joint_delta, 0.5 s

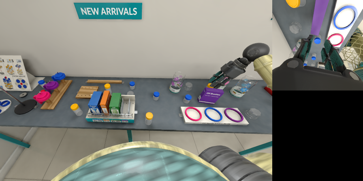R joints 142 110 59 113 -83 -102 -50, 474 -649 217, 16 27 -95, -88 48 -1, 37. Torso joints 653. Base. Camera 127 -26 681, 66 -18 -73, -26 -96 0

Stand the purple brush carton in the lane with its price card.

R488510518445493485416500 B500500500
